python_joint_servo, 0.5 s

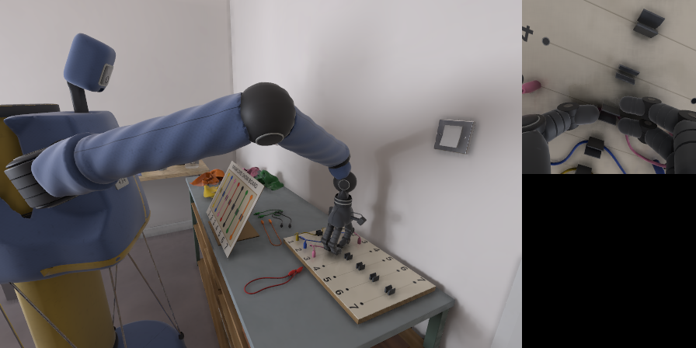R joints 109 20 -126 80 -64 22 -63, 908 -138 28, 0 0 -100, -84 -54 0, 24, tips 0 -24 159, 15 22 160, -15 23 160. Torso joints 562. Base. Camera 519 -889 566, 13 95 -29, 99 -14 -1
arm.servo_j([1.900, 0.342, -2.195, 1.391, -1.119, 0.389, -1.099])
arm.gripper.move(0.024)
arm.move_thumb(0.000, -0.024, 0.159)
arm.move_index(0.015, 0.022, 0.160)
arm.move_middle(-0.015, 0.023, 0.160)
torso.move(0.562)
base.move(0.000, 0.000, 0.000)

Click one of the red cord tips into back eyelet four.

arm.servo_j([1.992, 0.371, -2.184, 1.449, -1.164, 0.437, -1.202])
arm.gripper.move(0.022)
arm.move_thumb(0.000, -0.023, 0.159)
arm.move_index(0.015, 0.021, 0.160)
arm.move_middle(-0.015, 0.022, 0.160)
